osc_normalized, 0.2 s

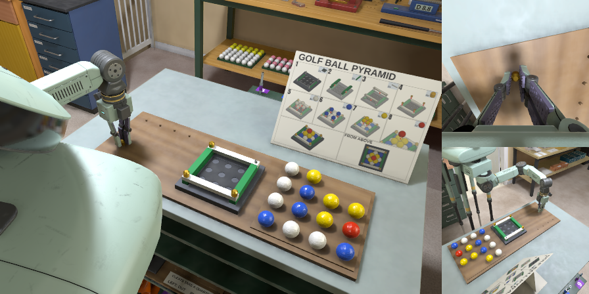R 696 158 33, 0 0 -100, 90 -44 0, 15. Base. Camera -50 -296 703, 75 14 -64, 22 -98 4

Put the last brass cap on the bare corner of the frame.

[-0.001, -0.030, 0.054, 0.000, 0.000, 0.000, 1.00, 0.000, 0.000, 0.000]
